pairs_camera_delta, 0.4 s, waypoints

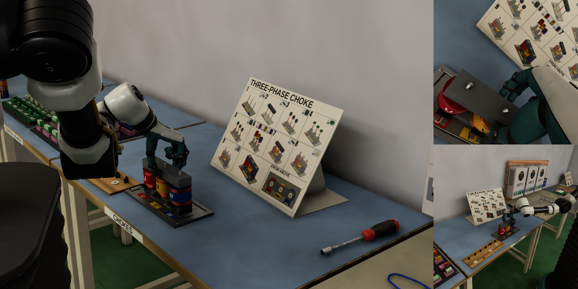R -127 59 1442, 3 94 33, 80 -22 56, 45, tips 15 16 124, 24 77 125, 6 77 125, -10 40 62, -21 40 57. Base. Camera 663, -1 -94 -35

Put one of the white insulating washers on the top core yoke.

position x=+0 y=-3 z=-2 grip=-1 thumb thumb_x=+0 thumb_y=+1 thumb_z=+0 index index_x=+0 index_y=+0 index_z=+0 middle middle_x=+0 middle_y=+1 middle_z=+0 ring ring_x=+0 ring_y=+0 ring_z=+4 little little_x=+0 little_y=-1 little_z=+2 | base forward=+0 left=+0 turn_left=+0.0
